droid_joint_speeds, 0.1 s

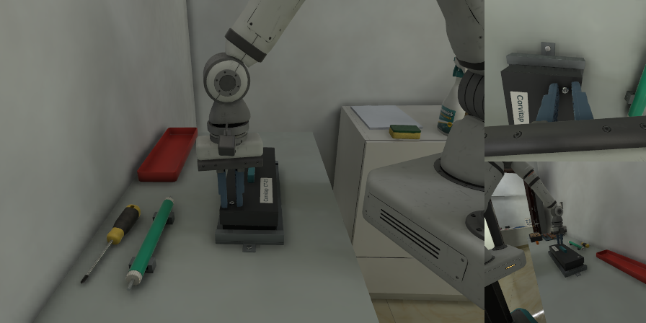R joints -73 31 112 0 36 90, 203 468 82, 0 0 -100, 29 96 0, 17. Torso joints 549. Base. Camera -323 661 422, 84 -35 -43, -39 -92 -2

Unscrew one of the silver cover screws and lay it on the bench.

[-0.01, 0.01, -0.03, -0.01, 0.03, 2.18, 0.85, 0.000, 0.000, 0.000, 0.00]
